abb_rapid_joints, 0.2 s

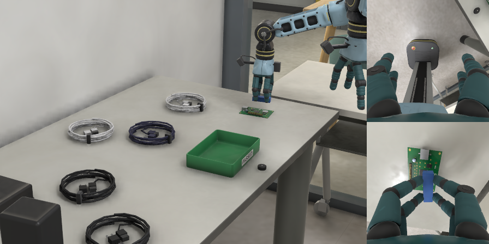R joints 38 94 -62 65 -76 70 -90, 319 -685 55, 0 0 -100, -52 -85 0, 12, tips 19 -14 130, 19 15 131, -19 14 131, -19 -14 131. L joints 109 7 -83 97 -70 96 3, 343 -65 283, 0 0 -100, 0 -100 0, 112, tips 19 66 131, 19 -66 131, -19 -66 131, -19 66 131. Torso joints 598. Camera 1026 1110 743, -22 -90 -38, -97 23 1
T_ROB_R: MoveAbsJ [38.0,94.4,-61.6,64.8,-76.0,70.2,-89.6], vmax, fine, tool0;
T_ROB_R: g_MoveTo 12.3;
T_ROB_R: Set_thumb [18.6,-13.7,130.2];
T_ROB_R: Set_index [18.6,14.9,130.9];
T_ROB_R: Set_middle [-18.6,14.5,130.9];
T_ROB_R: Set_ring [-18.6,-14.1,130.7];
T_ROB_L: MoveAbsJ [109.2,6.6,-83.0,97.0,-69.8,96.4,2.8], vmax, fine, tool0;
T_ROB_L: g_MoveTo 111.7;
T_ROB_L: Set_thumb [18.6,66.1,131.0];
T_ROB_L: Set_index [18.6,-66.1,131.1];
T_ROB_L: Set_middle [-18.6,-66.1,131.1];
T_ROB_L: Set_ring [-18.6,66.1,131.0];
Set_torso [598.5];

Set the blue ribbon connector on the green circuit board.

T_ROB_R: MoveAbsJ [37.6,93.8,-62.0,64.3,-76.0,69.2,-89.7], vmax, fine, tool0;
T_ROB_R: g_MoveTo 0.2;
T_ROB_R: Set_thumb [18.6,-2.6,125.4];
T_ROB_R: Set_index [18.6,-3.7,122.7];
T_ROB_R: Set_middle [-18.6,-3.4,122.8];
T_ROB_R: Set_ring [-18.6,3.6,122.8];
T_ROB_L: MoveAbsJ [109.2,6.5,-83.0,97.0,-69.8,96.4,2.8], vmax, fine, tool0;
